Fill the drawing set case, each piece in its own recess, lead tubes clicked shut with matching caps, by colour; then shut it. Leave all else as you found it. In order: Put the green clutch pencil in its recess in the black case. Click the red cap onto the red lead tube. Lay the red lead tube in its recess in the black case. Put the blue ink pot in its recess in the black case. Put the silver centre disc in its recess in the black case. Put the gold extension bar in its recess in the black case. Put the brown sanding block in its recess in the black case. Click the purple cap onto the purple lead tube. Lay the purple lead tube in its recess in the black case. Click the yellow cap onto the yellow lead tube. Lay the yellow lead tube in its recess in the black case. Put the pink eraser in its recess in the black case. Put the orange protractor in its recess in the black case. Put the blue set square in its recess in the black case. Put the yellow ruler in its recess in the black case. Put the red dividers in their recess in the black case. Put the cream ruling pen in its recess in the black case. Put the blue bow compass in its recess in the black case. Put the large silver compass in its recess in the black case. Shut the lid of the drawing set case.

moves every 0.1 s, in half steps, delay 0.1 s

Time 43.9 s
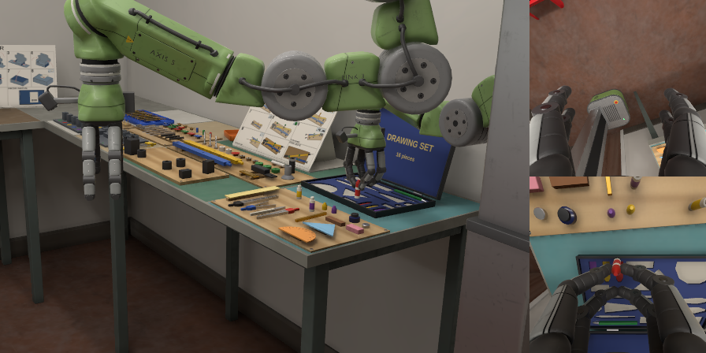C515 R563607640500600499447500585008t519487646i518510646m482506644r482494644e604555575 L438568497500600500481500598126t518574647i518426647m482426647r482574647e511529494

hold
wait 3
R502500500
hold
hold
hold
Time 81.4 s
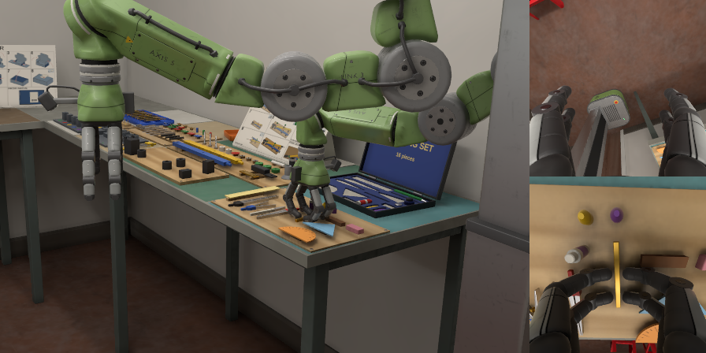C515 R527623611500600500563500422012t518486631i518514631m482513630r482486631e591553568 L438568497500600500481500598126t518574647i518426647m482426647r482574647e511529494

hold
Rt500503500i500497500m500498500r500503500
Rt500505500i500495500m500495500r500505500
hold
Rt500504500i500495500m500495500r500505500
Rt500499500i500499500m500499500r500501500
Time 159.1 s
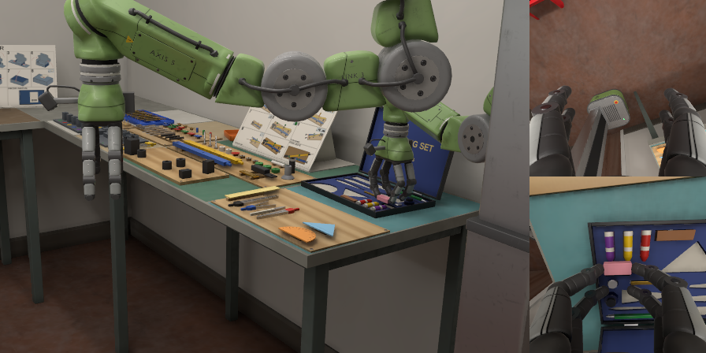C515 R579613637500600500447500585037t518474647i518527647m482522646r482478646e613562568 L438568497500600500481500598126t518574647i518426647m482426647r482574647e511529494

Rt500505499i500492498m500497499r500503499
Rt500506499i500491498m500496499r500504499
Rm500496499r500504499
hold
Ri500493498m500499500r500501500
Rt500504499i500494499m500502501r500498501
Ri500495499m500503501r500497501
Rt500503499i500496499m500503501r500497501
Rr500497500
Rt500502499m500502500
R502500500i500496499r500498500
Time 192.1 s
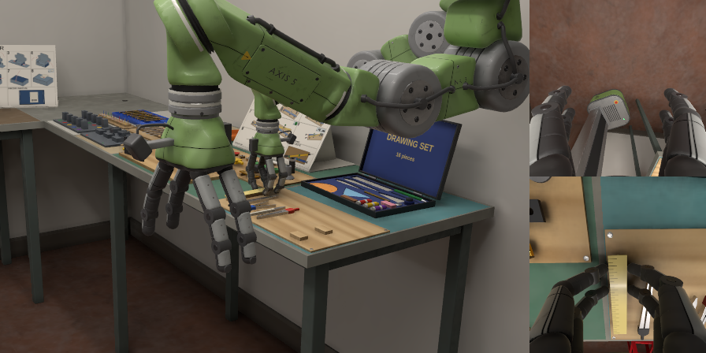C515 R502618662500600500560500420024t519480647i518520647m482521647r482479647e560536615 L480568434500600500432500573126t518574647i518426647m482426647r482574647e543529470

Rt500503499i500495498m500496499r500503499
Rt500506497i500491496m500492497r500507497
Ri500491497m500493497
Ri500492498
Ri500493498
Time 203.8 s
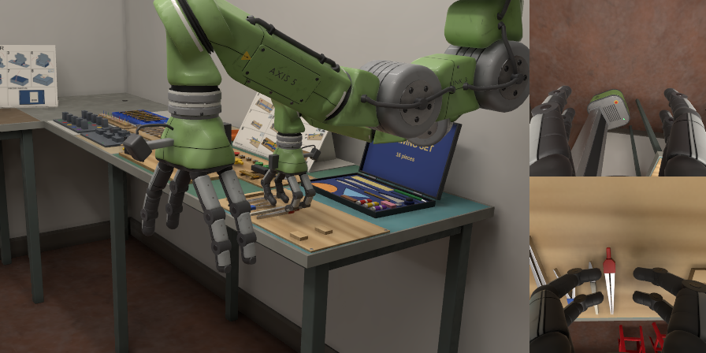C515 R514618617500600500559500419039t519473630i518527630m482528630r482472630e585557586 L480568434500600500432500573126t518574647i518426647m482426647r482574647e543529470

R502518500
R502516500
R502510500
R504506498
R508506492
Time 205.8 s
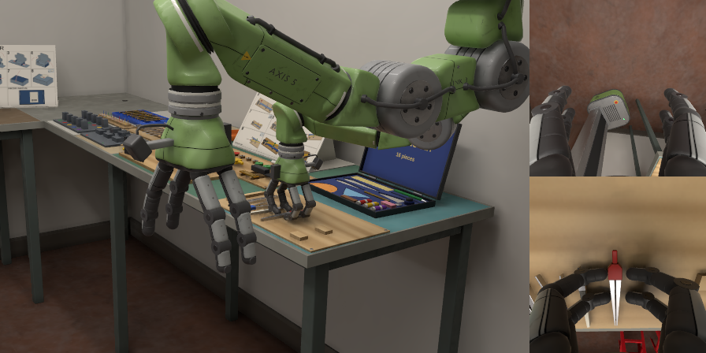C515 R516623615500600501558501419021t519481630i518518630m482517630r482483630e587559584 L480568434500600500432500573126t518574647i518426647m482426647r482574647e543529470

Ri500496501m500496501r500504501
Rt500504501i500496501m500496501r500504501
Rt500499500i500501500m500496500r500505500
Rt500499500i500499500m500499500r500501500
Rt500502499i500496498m500497498r500503498
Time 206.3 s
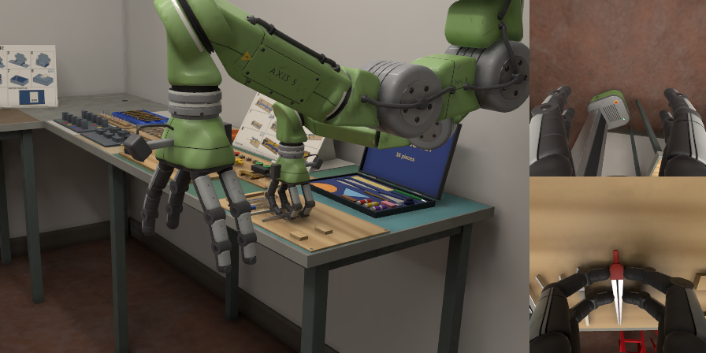C515 R516622615500600500558500419016t519483631i518515631m482513631r482487631e587559584 L480568434500600500432500573126t518574647i518426647m482426647r482574647e543529470

Rt500503498i500494497m500496497r500504497
Ri500495498m500496498
hold
Rr500504499
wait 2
R502500500
R502496500
R502490500
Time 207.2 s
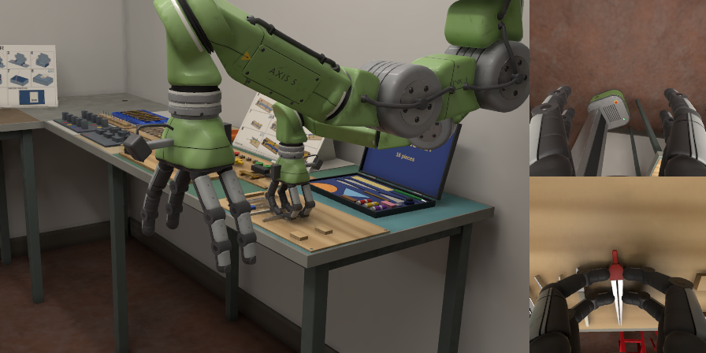C515 R516623615500600500558500419014t519484630i518514630m482512630r482488630e587559584 L480568434500600500432500573126t518574647i518426647m482426647r482574647e543529470

R502482502
R508472512500496500500
R516466526500488500500
R532470552500470500500
R547482580502452500500
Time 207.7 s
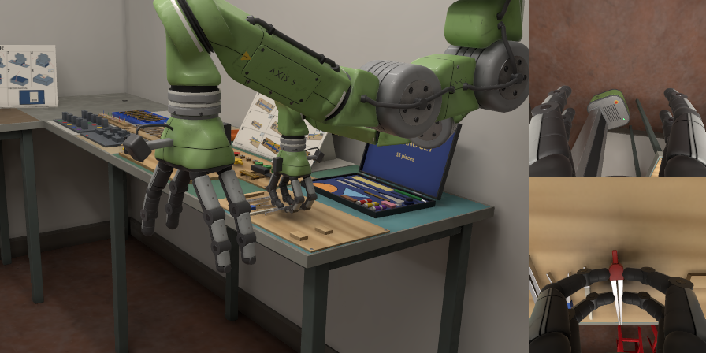C515 R517618617500600500561500421014t519484630i518514630m482513630r482488630e587558585 L480568434500600500432500573126t518574647i518426647m482426647r482574647e543529470

R557492598502438498500
R561498608502432498500
R563500610504428498500
R565500611504428498500
R565498609504428498500
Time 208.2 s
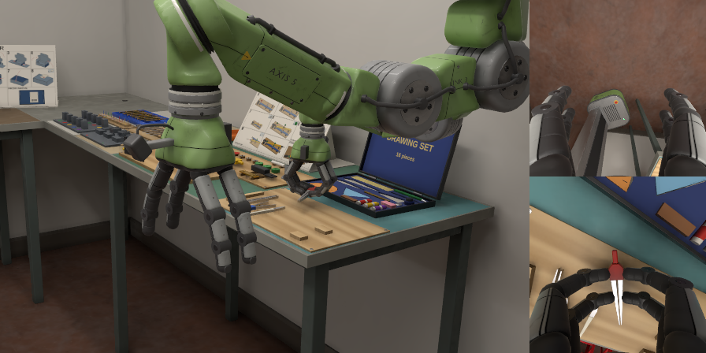C515 R531616641500600501593500462014t519484630i518514630m482513630r482488630e590556591 L480568434500600500432500573126t518574647i518426647m482426647r482574647e543529470

R565498607504428500500
R563498606506430500500
R559498602506434500500
R553498590504440500500
R545500576504448500500
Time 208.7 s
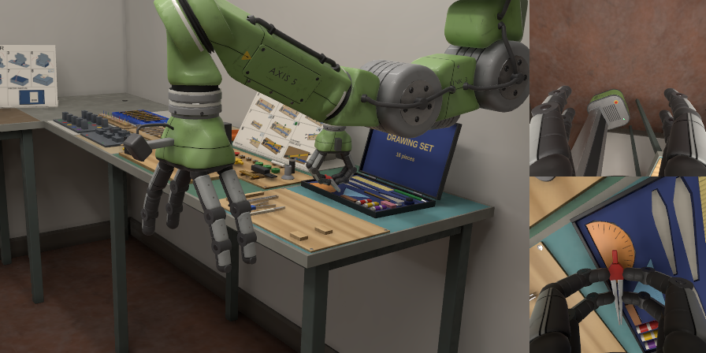C515 R546616669499600504597500522014t519484630i518514630m482513630r482488630e591552603 L480567434500600500432500573126t518574647i518426647m482426647r482574647e543529470

R536502562504460500500
R528504548502472500500
R520506530502484500500
R512508516
R506506504
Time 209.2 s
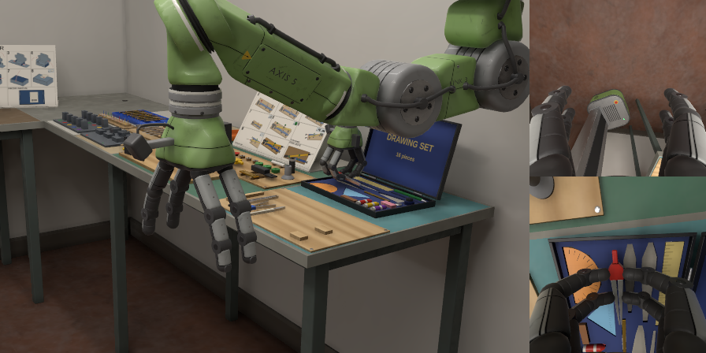C515 R555617684497600505585500552014t519484630i518514630m482513630r482488630e591549612 L480567434500600500432500573126t518574647i518426647m482426647r482574647e543529470

hold
hold
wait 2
R508500506500502502500
R514504510500504502500
R516506512500506502500
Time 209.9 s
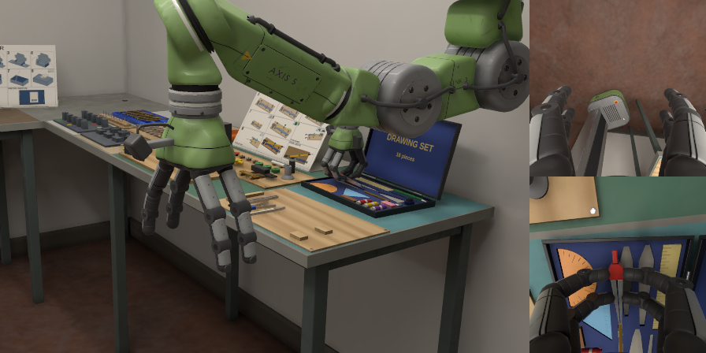C515 R556618685497600505585500552014t519484630i518514630m482513630r482488630e592549612 L480567434500600500432500573126t518574647i518426647m482426647r482574647e543529470

R512508508
R508510504
R506510500502502500500
R504506498
R504502496t500501500i500497499m500497499r500503498
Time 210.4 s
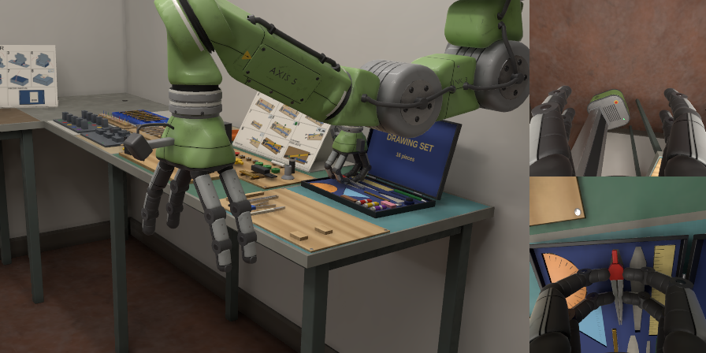C515 R558620687496600506587500550014t519484630i518514630m482513630r482488630e593549613 L480567434500600500432500573126t518574647i518426647m482426647r482574647e543529470

Ri500499499m500499499r500501499
Rt500499500i500501500m500501500r500499500
Rt500499500r500499500
Rt500498500i500502500m500502500r500498500
Rt500497500i500503500m500503500r500497500
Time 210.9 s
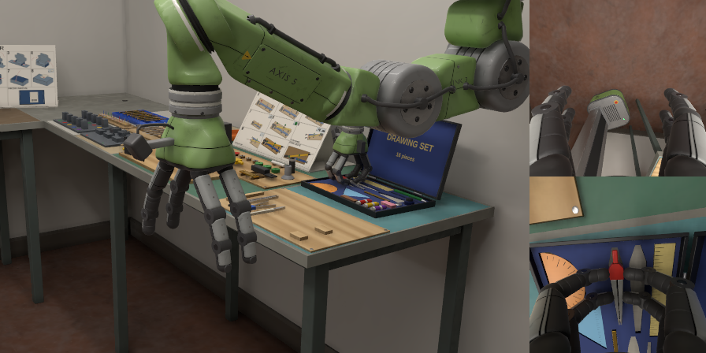C515 R559621686496600506587500549017t519482630i518515630m482514630r482487631e593550613 L480567434500600500432500573126t518574647i518426647m482426647r482574647e543529470

hold
Rt500499500m500504500r500496500
Rt500501500
Ri500501500
hold
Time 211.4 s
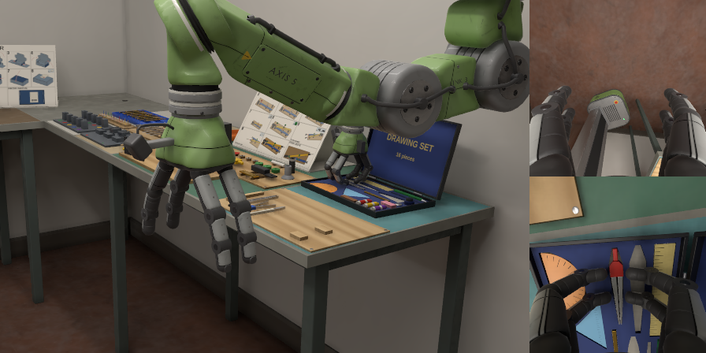C515 R559621686496600506587500549022t519480630i518518630m482518630r482483631e593550613 L480567434500600500432500573126t518574647i518426647m482426647r482574647e543529470

Rr500499500
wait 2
R500484498
R496470492498502500500t500503500i500497500m500497500r500503500
R480462474498514500500t500502500i500498499m500498499r500502499
R462468450498528500500t500503499i500496498m500496498r500505498
R441478426498544500500t500499500i500500501m500500501r500501500
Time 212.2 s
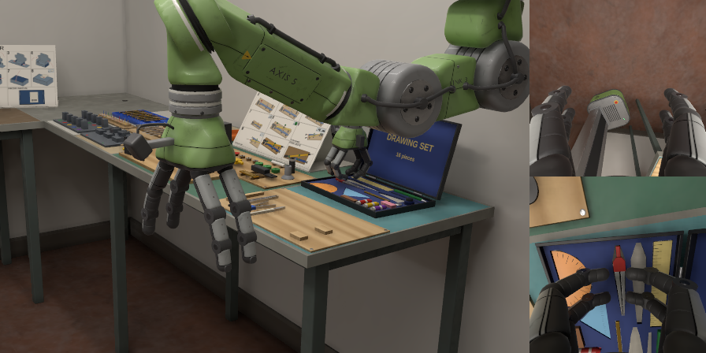C515 R557616684497600506589500546018t519483630i518517630m482517630r482483631e593549611 L480567434500600500432500573126t518574647i518426647m482426647r482574647e543529470

R429490413498556500500t500501499i500497499m500497499r500503499
R423498407496562500500t500501501i500499501m500499501r500500501
R423502405496566500500t500501500i500498499m500498499r500501500
R425502407496566500500t500502500i500496499m500497499r500504499
R423500407496564500500t500501500i500499500m500499500r500501500
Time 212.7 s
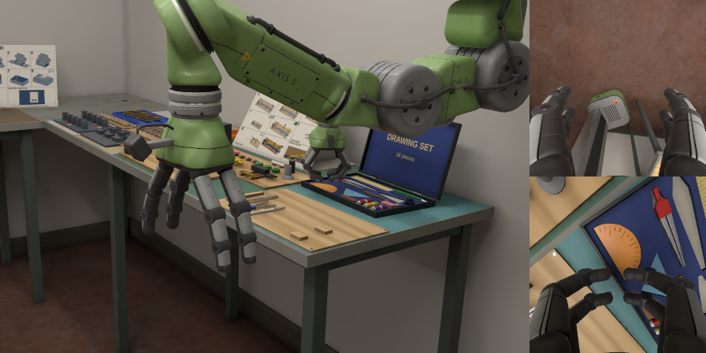C515 R539613663500600505600500500014t519484630i518515630m482515630r482485630e589553600 L480568434500600500432500573126t518574647i518426647m482426647r482574647e543529470

R423500407494564502500i500501501m500501501r500499501
R425502407494564502500r500498501
R427500411496564502500
R431500415496560502500
R439500424498552504500
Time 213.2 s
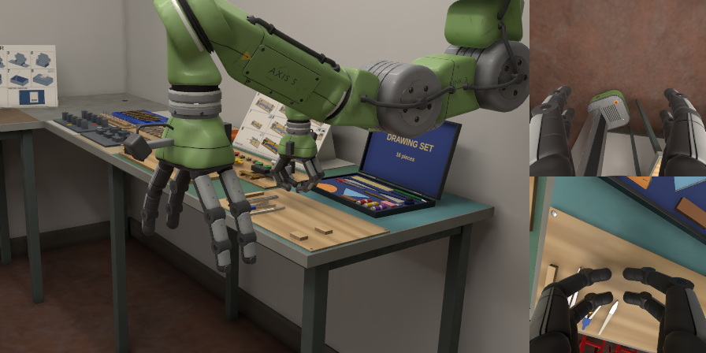C515 R520614639502600502584500446013t519485630i518515630m482515630r482485630e582554594 L480568434500600500432500573126t518574647i518426647m482426647r482574647e543529470

R450502436498544504500
R460504448498534502500
R470508460498524502500
R482512476498512502500
R492514490
